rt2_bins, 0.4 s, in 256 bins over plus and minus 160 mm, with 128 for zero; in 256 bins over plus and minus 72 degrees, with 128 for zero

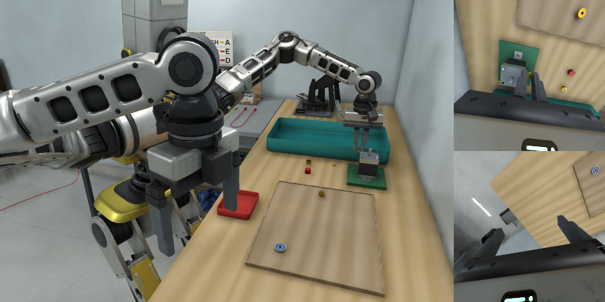R 462 -257 1099, 0 0 -100, 0 100 0, 110. L 408 499 927, 1 1 -100, -93 -36 -1, 11. Base. Camera 732 -503 1369, -60 68 -42, 75 66 -3

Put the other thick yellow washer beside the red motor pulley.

0 128 128 128 128 128 128 0 81 98 90 128 128 128 255 128 128 128
